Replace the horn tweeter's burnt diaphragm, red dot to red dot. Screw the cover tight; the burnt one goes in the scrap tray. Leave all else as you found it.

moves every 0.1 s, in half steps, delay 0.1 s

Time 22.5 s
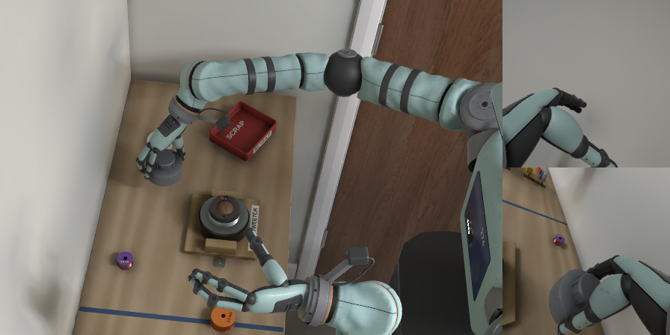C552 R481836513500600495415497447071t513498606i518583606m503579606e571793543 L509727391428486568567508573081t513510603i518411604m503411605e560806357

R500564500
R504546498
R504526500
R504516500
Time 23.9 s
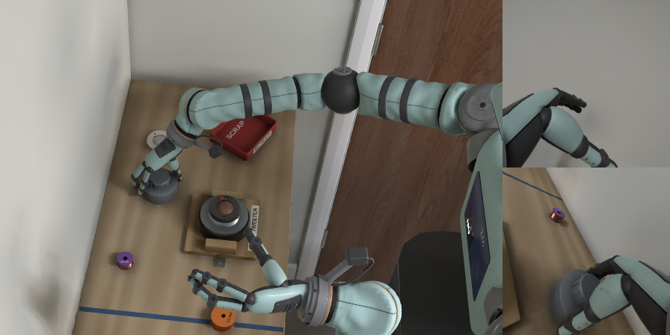C552 R479853514500600495410497456077t513494605i518585606m503582606e571801539 L509727391428486568567508573081t513510603i518411604m503411605e560806357

R504456500500500502500t501500500
R506430498504506510500i500502500m500503500e510466534
R514414494510512520500t500498500i500504499m500505500e521460552
R528416486514520532500t500497499e533470558
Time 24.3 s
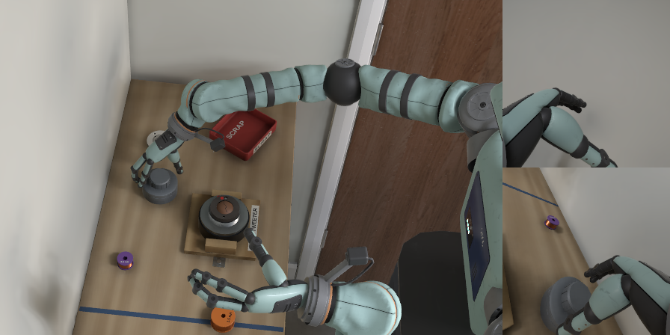C552 R479844514496600497409495458078t513494605i518584606m503584606e573796544 L509727391428486568567508573081t513510603i518411604m503411605e560806357

R540430477511528538500i500503499e539490551
R555446465504536532500m500501499
R567460457496542522500
R573476453488548514500
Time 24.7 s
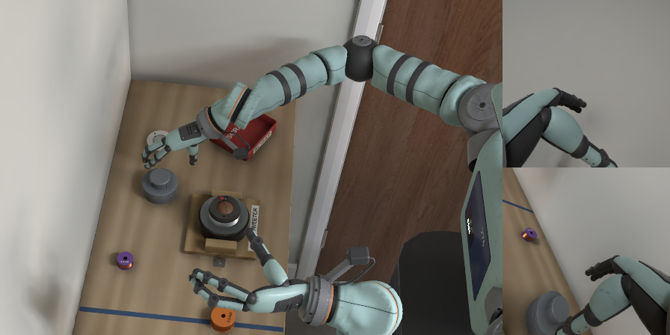C552 R487828509472596508406475476081t513491604i518587605m503588606e581793555 L509727391428486568567508573081t513510603i518411604m503411605e560806357

R573488451484550506500
R571498453482548490500t500499500
R569508457480542474500
R561522461485532464500
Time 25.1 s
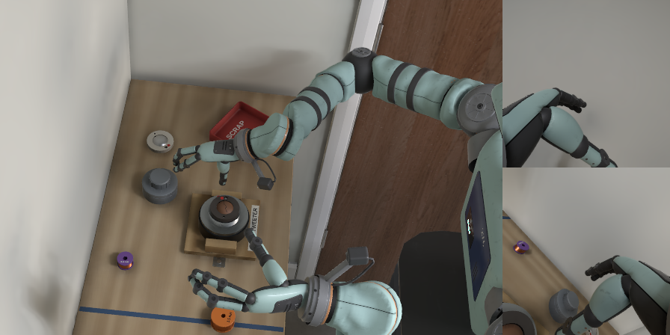C552 R502825499472596508405471514081t513491604i518587605m503589605e581801552 L509727391428486568567508573081t513510603i518411604m503411605e560806357

R548536467487524460500
R530544480490514470500
R514544492496506484500
R508536498
